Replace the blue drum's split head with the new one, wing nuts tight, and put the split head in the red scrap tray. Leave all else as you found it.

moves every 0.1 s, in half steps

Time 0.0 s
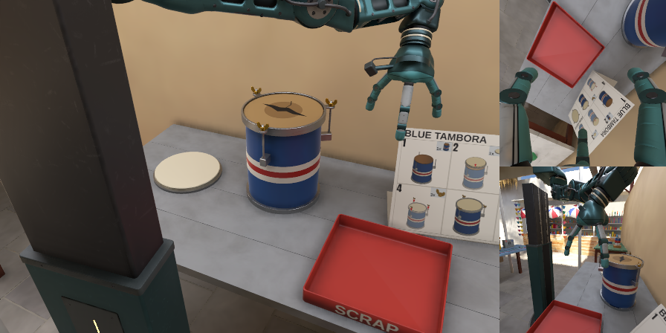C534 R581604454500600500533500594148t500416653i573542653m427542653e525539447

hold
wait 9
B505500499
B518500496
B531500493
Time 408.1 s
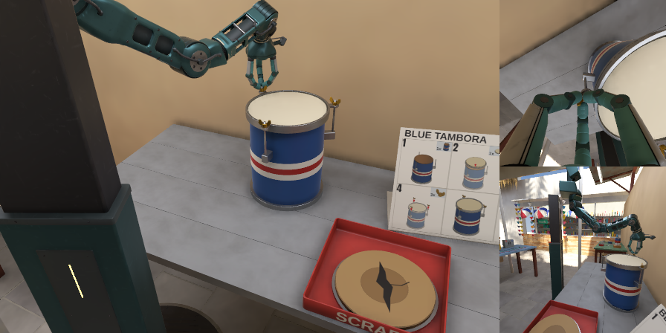C534 R504625560500600501511501401006t500491649i508505649m487507651e458582500

R500504500500534500500i494497497m511493494
R500504500498534501500t500503499i494496497m513492494
R499504498499534503500t500504498i493496496m515491492
R497504499500534500500t500498501i501500500m509495496
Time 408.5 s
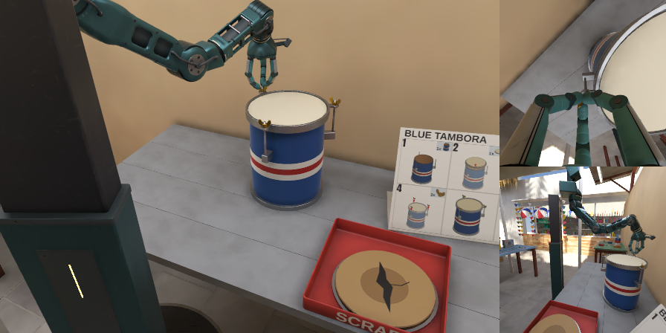C534 R505625560500600500488500401005t500492649i505503648m484509653e456584500

R497506499500532500500t500493504i508505505m503498500
R498508501500526500500i511506507m504497499
R496508501501518502500i513508508m506496499
R496508501501514502500i516509509m508495498
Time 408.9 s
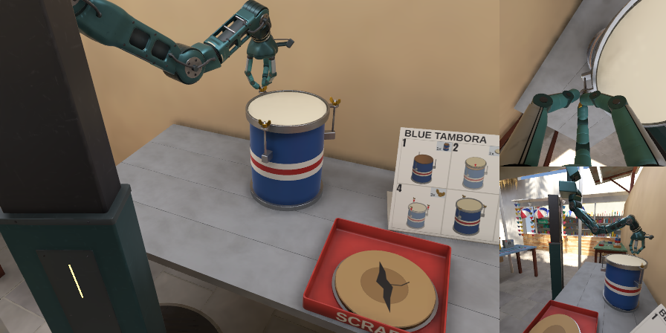C534 R505624560500600501471501404010t500485653i503502647m482511654e454585499

R496510501498514501500i518510509m509495497
R496510501498514501500i520511510m511494496
R496510501501516502500i522513510m512493495
R498510501501522502500i524514510m513492494
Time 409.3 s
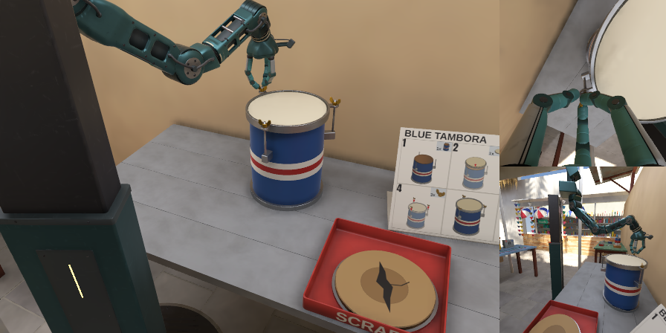C534 R506624560501600501463501407011t500485653i503502648m481511655e453586500

R498512501501528502500i527515511m514492494
R497512503500522500500i529517511m515491492
Ri531518512m516491492
Ri532519512m515492492
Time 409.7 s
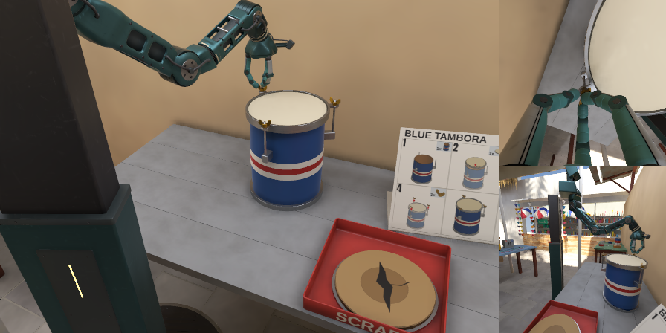C534 R504624559501600500452501412010t500485653i505503648m484509654e452587500

Ri533519511m515491491
Rt500498500i537521511m513492492
R504514505499496503500t500497500i540523510m512493491
R504514505501488502500t500498500i541524511m513492491
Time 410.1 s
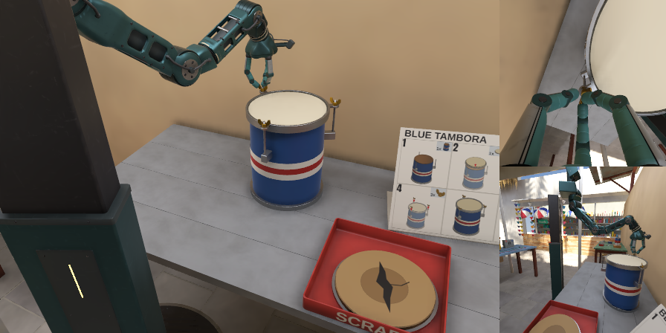C534 R504624560501600501454501411012t500483653i507504649m484509654e452586500

R506514504501484502500t500496499i544526508m510494491
R511516496498484501500t500498499i540523506
R514510491t500497500i539522504m501499497
R517502488m493504504
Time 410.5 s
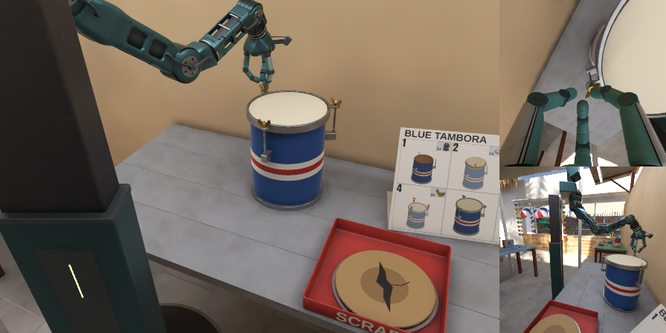C534 R503623563501600502463502407016t500480652i519511653m494504645e453585501

R518492485m489506506
R515486484498500501500i532519503m490506506
R511488483i529517503
Ri524514502
